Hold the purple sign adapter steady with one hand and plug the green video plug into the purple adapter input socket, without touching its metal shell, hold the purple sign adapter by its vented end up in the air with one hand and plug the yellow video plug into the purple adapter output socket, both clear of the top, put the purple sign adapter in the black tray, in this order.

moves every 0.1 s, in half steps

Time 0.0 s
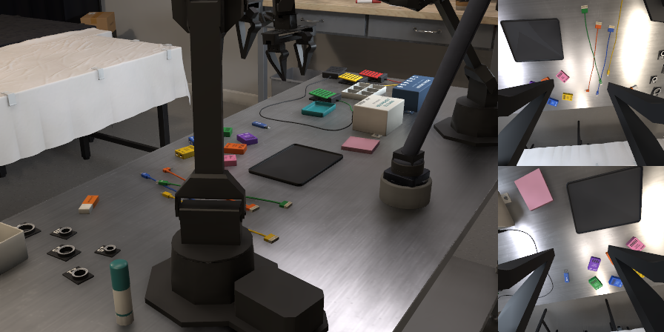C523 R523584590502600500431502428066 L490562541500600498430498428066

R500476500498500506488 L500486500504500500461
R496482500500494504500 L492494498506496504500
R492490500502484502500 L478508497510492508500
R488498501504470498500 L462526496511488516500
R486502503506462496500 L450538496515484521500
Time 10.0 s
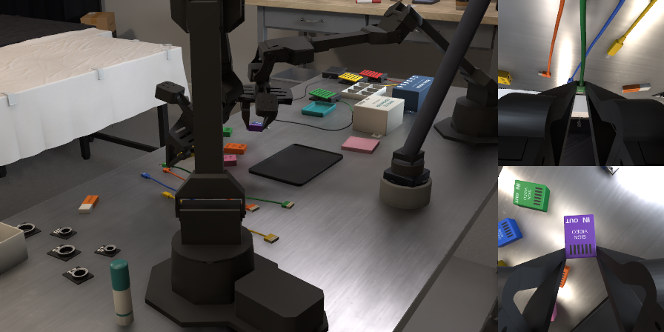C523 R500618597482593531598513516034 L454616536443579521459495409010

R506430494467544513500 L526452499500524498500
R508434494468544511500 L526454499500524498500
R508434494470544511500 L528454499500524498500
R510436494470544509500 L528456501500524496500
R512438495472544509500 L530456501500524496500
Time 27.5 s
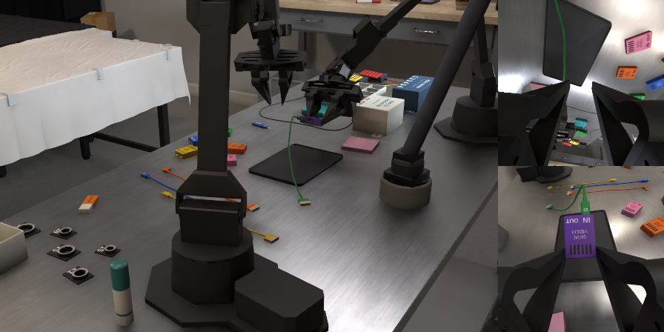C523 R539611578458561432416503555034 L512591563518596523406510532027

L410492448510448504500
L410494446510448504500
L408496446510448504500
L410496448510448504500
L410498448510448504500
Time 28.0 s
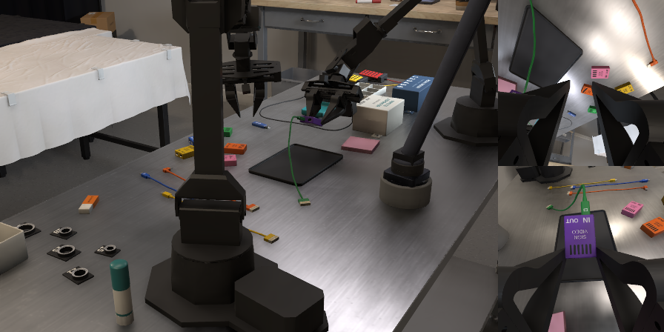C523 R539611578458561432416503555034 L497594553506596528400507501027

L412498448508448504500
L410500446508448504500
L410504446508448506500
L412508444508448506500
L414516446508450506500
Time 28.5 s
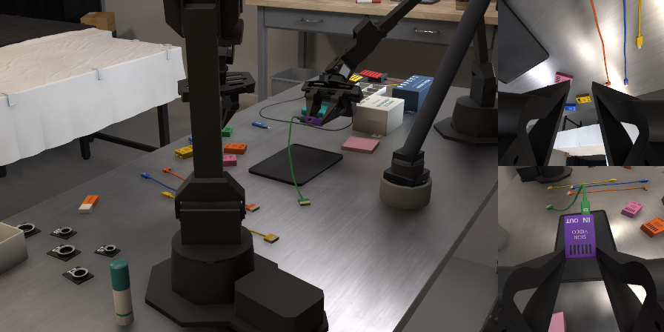C523 R539611578458561432416503555034 L478598541491595529408503462027

L416524448508450506500
L420536453506450506500
L426550457504450506500
L438558463504454506500
L445564468504464504500
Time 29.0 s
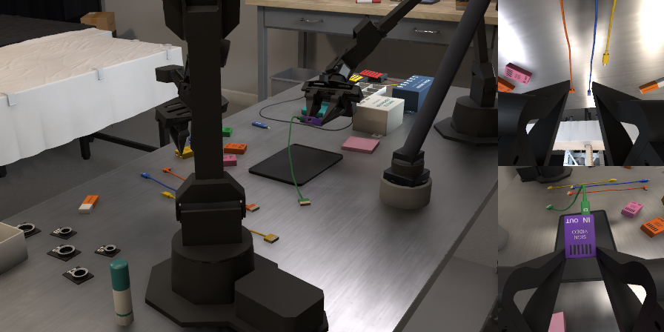C523 R539611578458561433416503555034 L464608532479594525427502432027

L457564474502476504500
L465556480
L476542489502494502500
L484524495
hold
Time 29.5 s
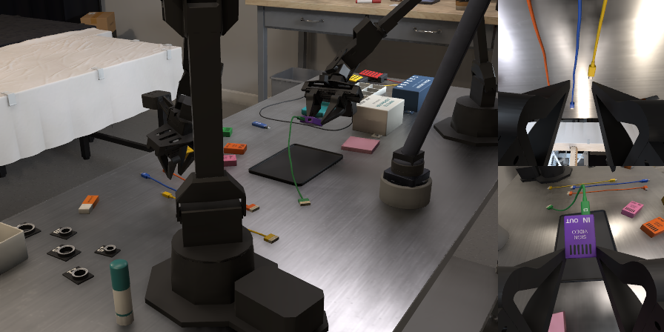C523 R539611578458561433416503555034 L458618528475594523434501425027

hold
hold
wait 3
L490512492500498498500
L487526483498496496500
L483538481
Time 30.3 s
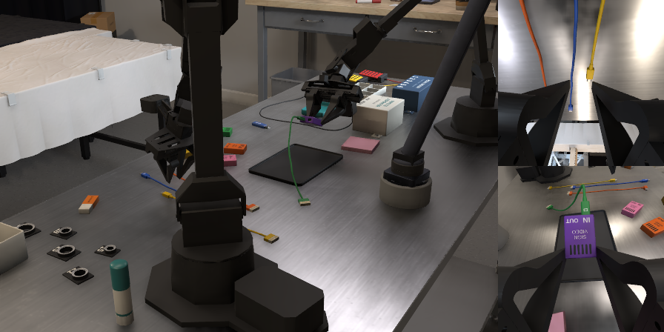C523 R539611578458561433416503555034 L457621527475594523434501425027

L483540485498496498500
L486536491
L490528498
L492516500
hold
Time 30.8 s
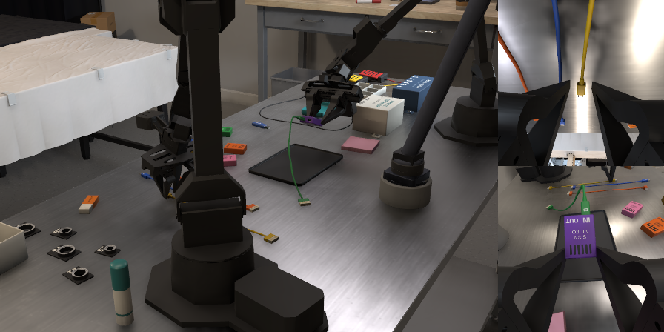C523 R539611578458561433416503555034 L455628524476595521435500424027

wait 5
L492494508
L489492512
L487490513
hold
hold
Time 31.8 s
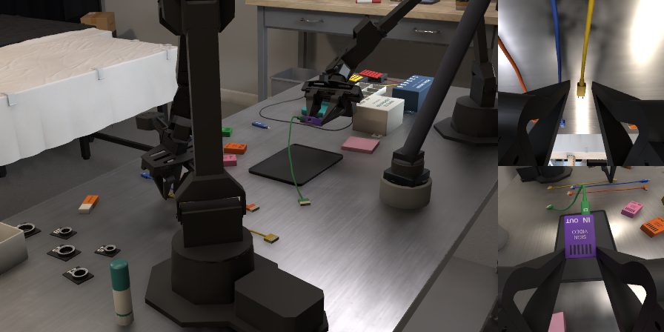C523 R539611578458561433416503555034 L455628525477595520435500424026

L487490511
hold
hold
L488492509
L488494509
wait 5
L488494509504498502474
hold
L488494507
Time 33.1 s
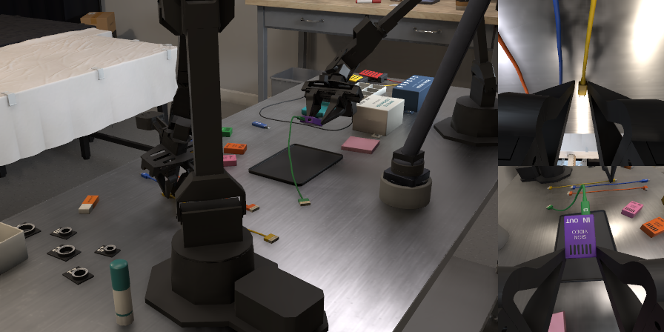C523 R539611578458561433416503555034 L455628525477595521435500424015

hold
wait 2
R488480497496500506500 L494476504504498500500
R482476499492502506500 L502448502506500498500
R476472499488504505500 L508422498508502490500
R470468499486506505500 L512406497513504479500
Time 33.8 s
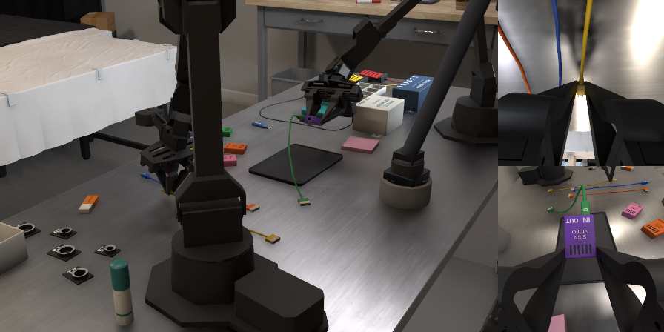C523 R539611578458560431416504555034 L456626524477595520434500425010

R464464496484506507500 L512406493515504467500
R462458494482506507500 L514412491518504457500
R458456492478506509500 L520414491518502453500
R456452492478506509500 L526416491518502451500
R454452492476508509500 L528416489516502451500
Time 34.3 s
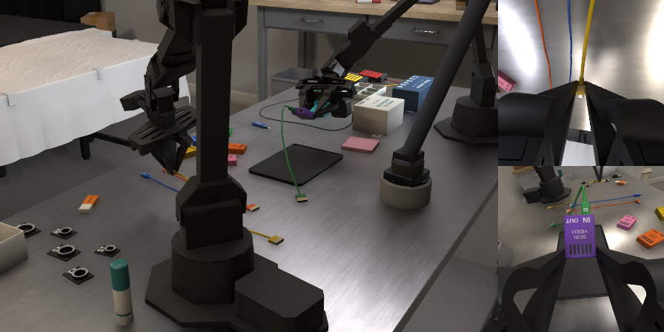C523 R534607576455550426418511557034 L460611520506596526433523429010

R454452492476508509500 L531416487516502451500
R454450492474508509500 L531416485514502451500
R454450492474508509500 L531416485514500453500
R454448490474506509500 L529416485512500452500
R456448488474506509500 L527416485512500452500
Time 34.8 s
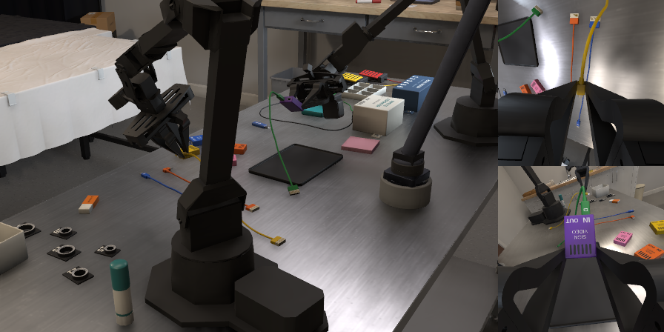C523 R528602574451538422421518558034 L467600515535589530443546432010

R459448486474506509500 L527416485510498450500
R459448486474506509500 L529414483508496450500
R459448484474506509500 L531416481506496450500
R461448482474506507500 L531418477506494450500
R463446482474506507500 L531420477504492452500
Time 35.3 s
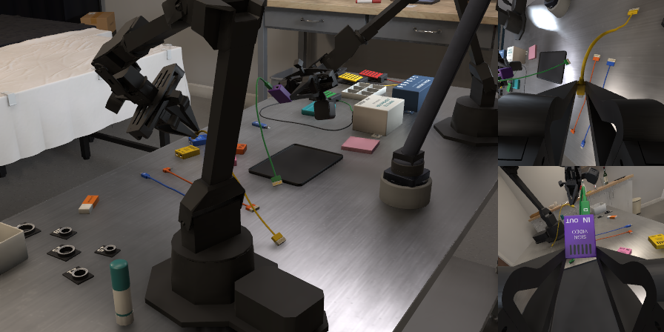C523 R520596572446523419423526558034 L474586510566568532466565432010

R463446484474506507500 L529422475502490452500
R463446486474506509500 L531424475500490450500
R462446488474506509500 L533426475498490450500
R462446488474506509500 L533426477496490450500
R464446488474506509500 L533424479496488452500
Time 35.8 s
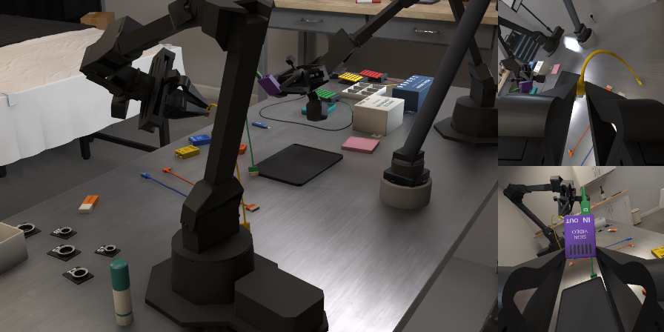C523 R514590570442509419425534557034 L480572505583544536494570428010

R468448489476504507500 L535424487494488452500
R470450489478504507500 L534422499494488454500
R472452489480504507500 L531430519492488454500
R474452489480504507500 L524444541490486454500
R474454489482504507500 L520458557488486453500
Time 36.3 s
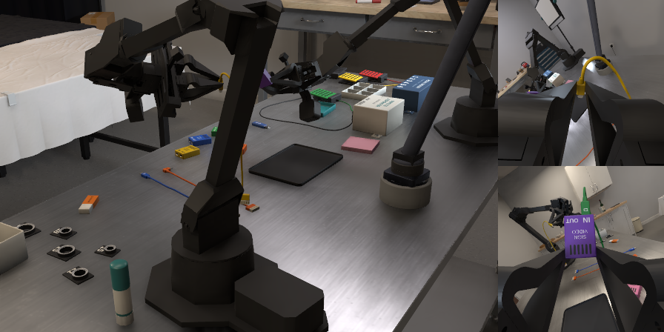C523 R509585569439498421427540555034 L485560506589519541522561424010

R474458491 L511474569486486453500
R474460491490502506500 L505482572486484453500
R476460493490500506500 L503488576484482455500
R480462493 L501490576482482455500
R486466493494500506500 L501492574480482457500
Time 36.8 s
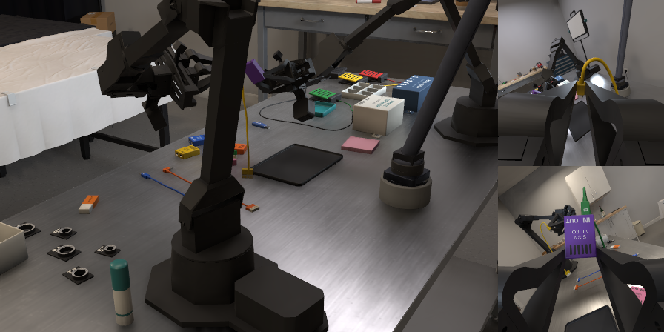C523 R506583568438493422428543553034 L487557520586497550547541422010

R492466496496500508500 L499492574478482459500
R496464498 L499492574478480461500
R498464498498500508500 L499492576478480461500
L499490576478480463500
L499488578476480463500
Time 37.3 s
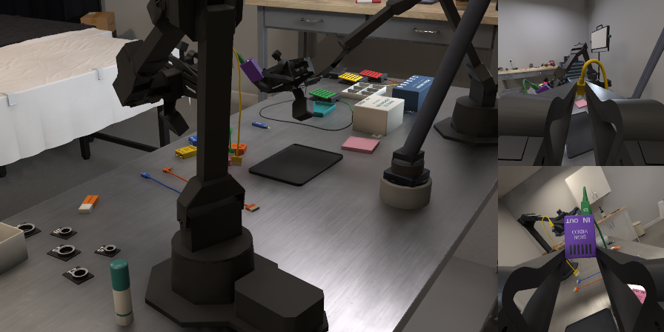C523 R505582568438492422428544553034 L486557534577485563564512424010

L499486578473480465500
L503484578471480467500
L505484578471482467500
L509486576471482469500
L513490575471482471500
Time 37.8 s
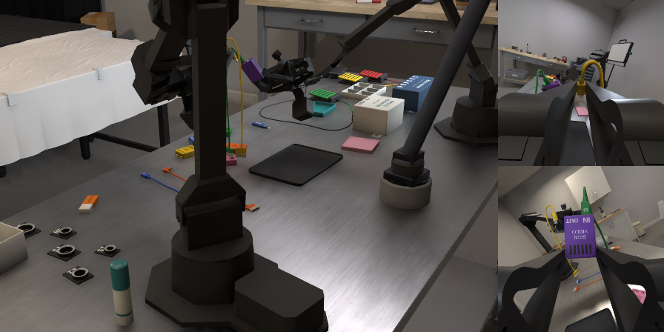C523 R505582568438492422428544553034 L487557549564484575572479434010

L519490573471482473500
L525488569475484477500
L529486563481488483500
L532486555
L526486543
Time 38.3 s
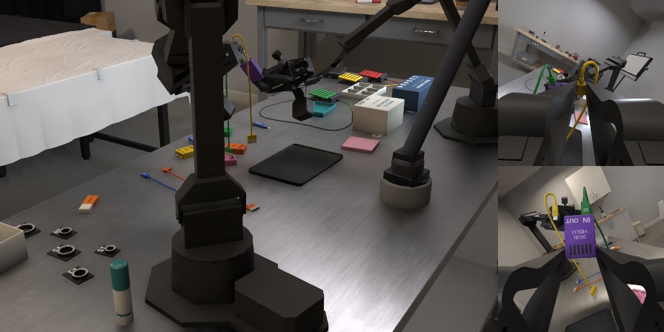C523 R505582568438492422428544553034 L492559561554491584574457448010

L517484529
hold
hold
hold
hold
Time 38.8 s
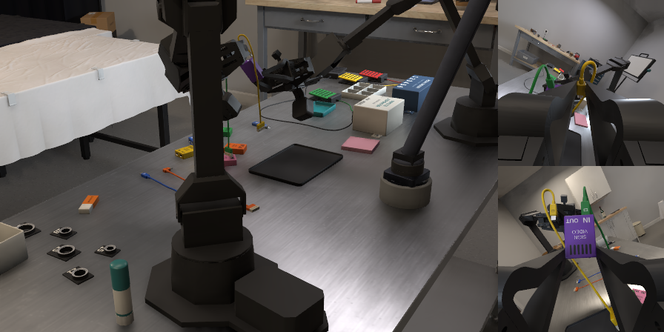C523 R505582568438492422428544553034 L493559564554492584574456449010

hold
hold
hold
hold
hold
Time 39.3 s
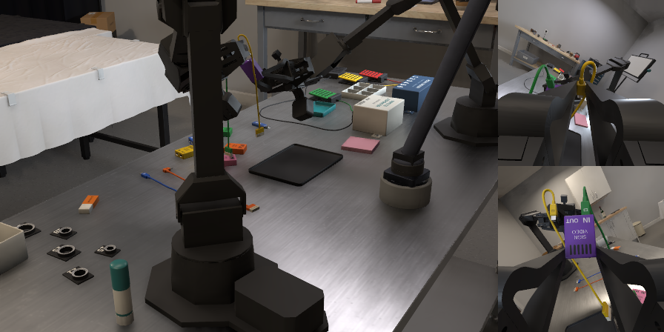C523 R505582568438492422428544553034 L493559564554492584574456449010

hold
hold
hold
hold
hold
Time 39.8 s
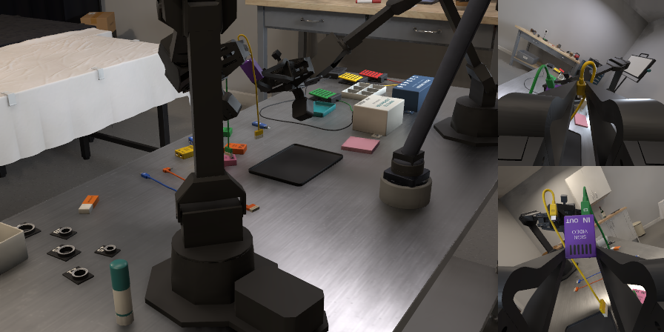C523 R505582568438492422428544553034 L493559564554492584574456449010

hold
hold
hold
hold
hold
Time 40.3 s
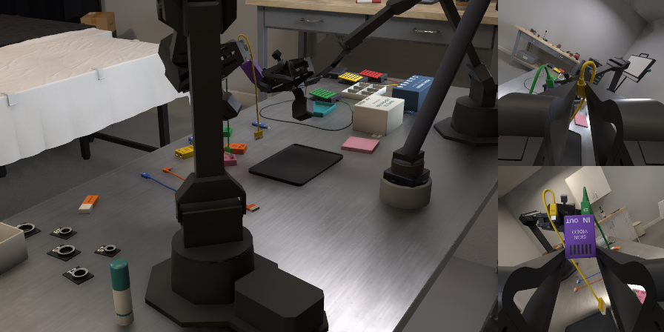C523 R505582568438492422428544553034 L493559564554492584574456449010

hold
hold
hold
hold
hold
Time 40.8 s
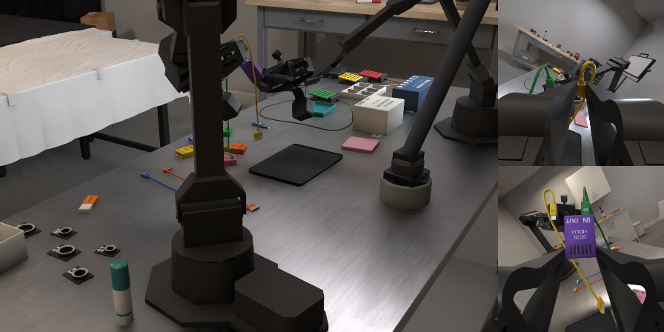C523 R505582568438492422428544553034 L493559564554492584574456449010

hold
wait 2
L501482516504500500500
L499484530500500500500
L496484540498500502500
L496486542496502502500
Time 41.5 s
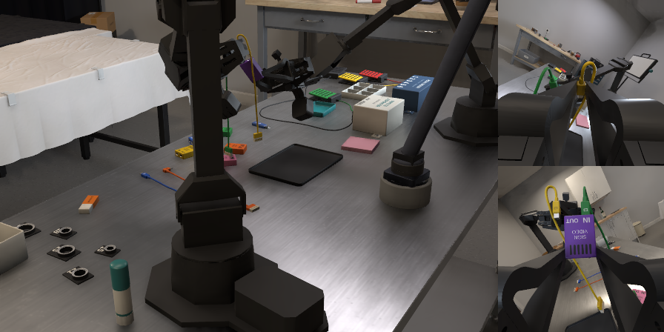C523 R505582568438492422428544553034 L493560567553493584574455450010

L496486540
L496486536
L499486528
L499484522506500500500
hold
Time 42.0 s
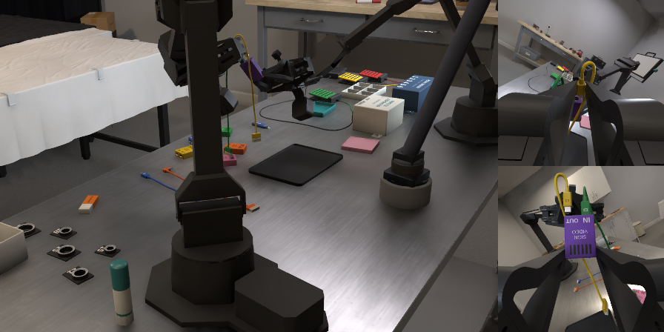C523 R505582568438492422428544553034 L492561573554496584574454451010

hold
hold
hold
hold
hold
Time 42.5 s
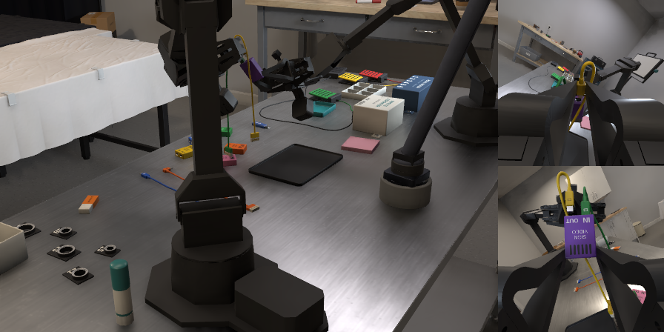C523 R505582568438492422427544553034 L491561574554496584574454451010

hold
hold
hold
hold
hold
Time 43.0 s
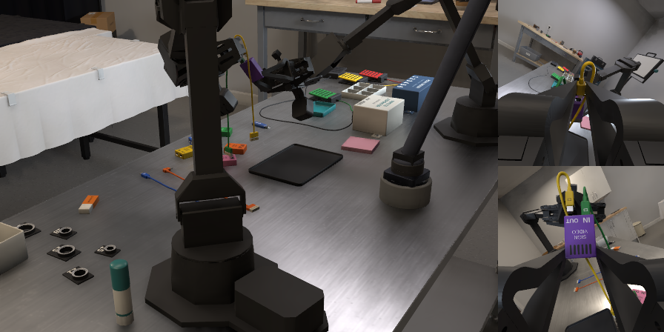C523 R505582568438492422427544553034 L491561574554496584574454451010

hold
hold
hold
hold
L508488502
L510498500
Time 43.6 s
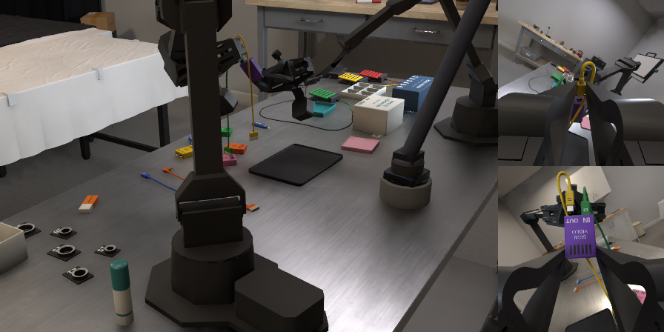C523 R505582568438492422427544553034 L491561574553496585574455451010

L512502501
L512502499
hold
hold
hold
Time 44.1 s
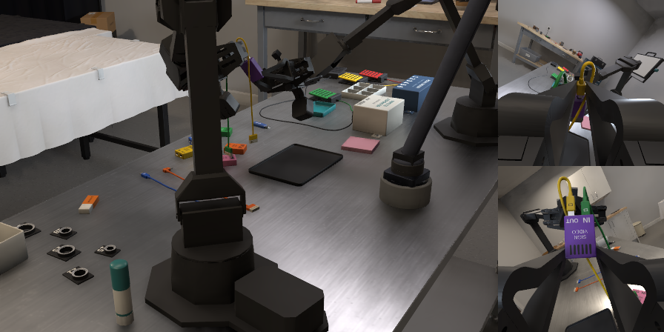C523 R505582568438492422427544553034 L492563574553495585574455450010

hold
hold
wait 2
L506492500
hold
hold
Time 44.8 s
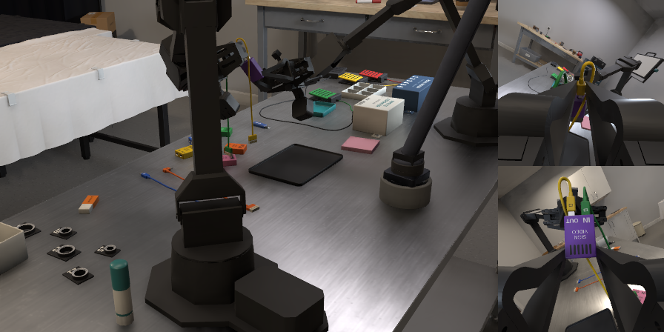C523 R505582568438492422427544553034 L492563574553495584574455450010

L506490500
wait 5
R498460502 L508488500
R498456506498502510500 L512488499
R496450508 L518492499502504502500
R496446508495502512500 L524496497502506502500
R496444508 L524496497
L524496497
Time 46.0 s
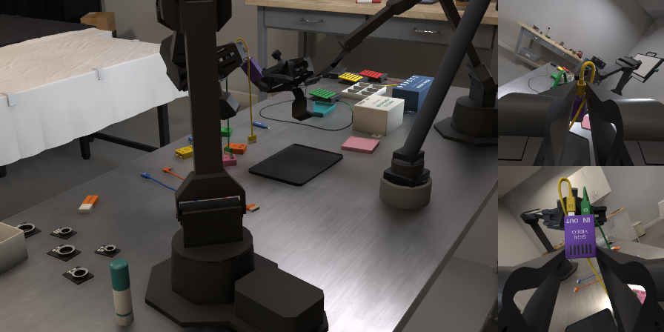C523 R505582568438492422427544553034 L492563574553495585574455451010

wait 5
R494438510495502514500 L532502497500508502500
R494430510495504516500 L540510496498512502500
R491418512493504518500 L552520494494516504500
R489404516493504522500 L566530491492518504500
R489388518491506524500 L581540489490522506500
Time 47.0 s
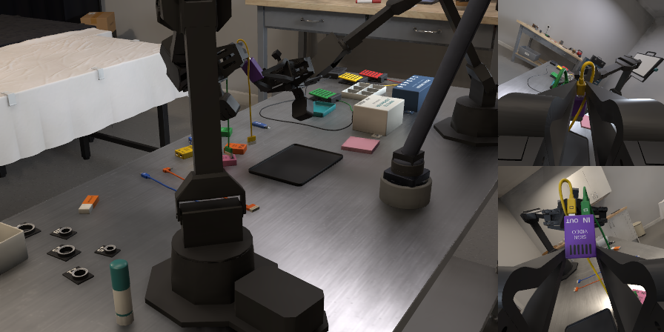C523 R505582568438493422427543553034 L493564574554496584574455450010

R489376522489506526500 L591548488490524508500
R489372522 L593548486
L589542486490522508500
hold
hold
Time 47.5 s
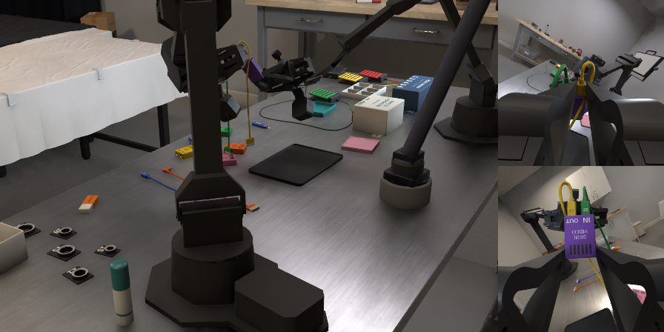C523 R505582568438493422427543553034 L493565574554497584574455450010

hold
hold
hold
hold
hold
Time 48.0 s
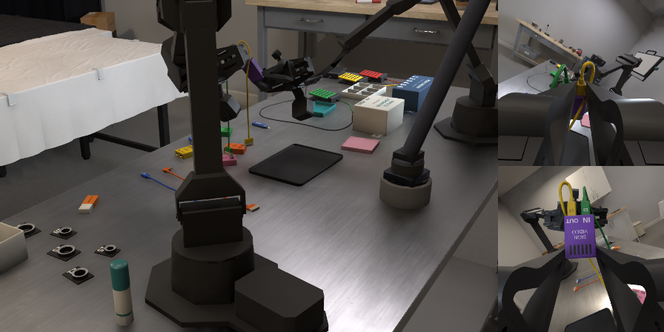C523 R505582568438493422427543553034 L493565574554497584574455450010

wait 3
R489400516491506522500 L569528489494518506500
R492428510493504516500 L546514494498512504500
R496456504496502510500 L522494497502506502500
R498478498498502506500 L500478500506502500500
R500484498498502504500 L494472500508500500500
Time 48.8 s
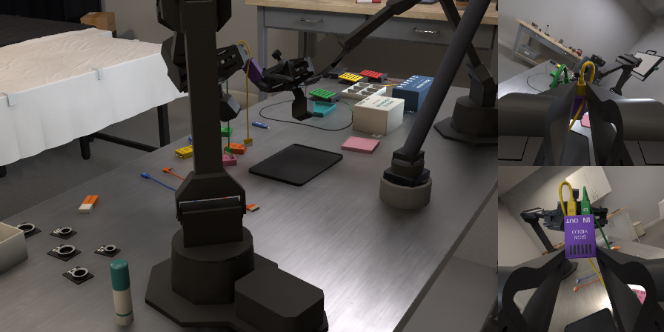C523 R505582568438493422427543554034 L493565574554496584574455450010

R500486498
R498478500 L502478500506500500500
R498470502498500506500 L508486500504502502500
R496470504 L510488500
hold
R496468504
hold
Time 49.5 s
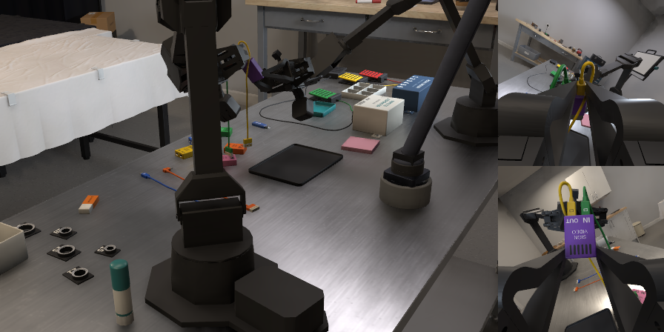C523 R505582568438493422427543554034 L493565574555497584574455450010

R496468502498502508500 L510486500504504500510
L510486500504504500505
hold
L510484500504502500500
L506484498
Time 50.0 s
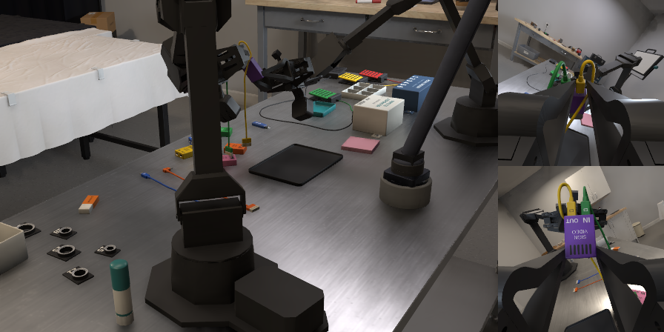C523 R505582568438492422428543554034 L494565574555497583574455450015

R498470502 L495484482
R498472502500500506500 L480482461
L461484436
R500472502 L443478420
R504478504508500504500 L436480411
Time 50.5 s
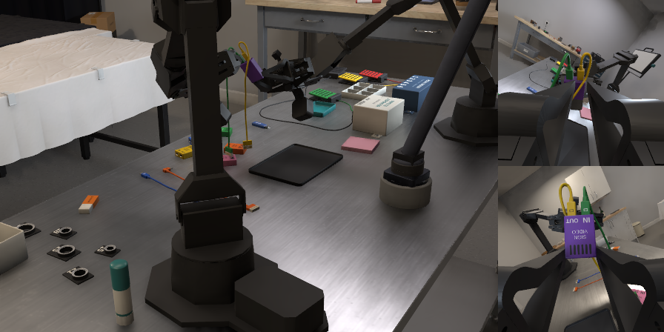C523 R505582568438493422427543554034 L488566566556497583573455449015

R510486508516498501500 L436482409
R516502511528496497500 L443482418
R519512513536494496500 L451482428504500502500
R519522513542492496500 L461482440
R522530511546492494500 L468484453
